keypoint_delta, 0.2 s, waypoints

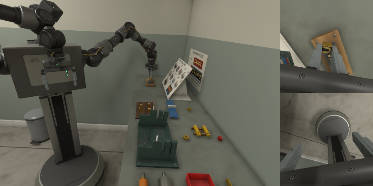R -367 264 656, 0 100 0, -85 0 -53, 110. L 120 413 1335, 0 100 -1, -80 1 60, 20. Base. Camera 517, 2 41 91, 100 -4 0

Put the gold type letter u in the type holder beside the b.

R500500500 L504504554513499484487499520 B500500500
